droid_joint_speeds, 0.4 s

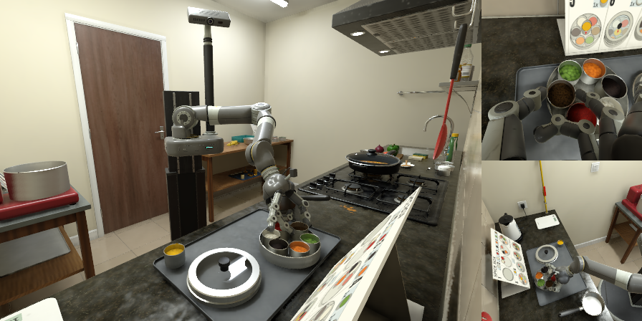R joints -72 86 -71 105 122 53 3, 740 234 62, 69 16 -71, 24 -97 2, 51, tips 0 -39 176, 30 126 155, 0 35 179, -30 -25 119. Torso joints 848. Camera 1299 -174 419, -91 35 -22, 36 93 0

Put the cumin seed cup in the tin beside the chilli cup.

[0.00, 0.01, 0.00, 0.00, 0.01, 0.00, 0.00, 0.55, 0.000, -0.049, 0.003, 0.000, 0.000, 0.000, 0.000, 0.055, 0.006, 0.000, 0.000, 0.000, 0.000]
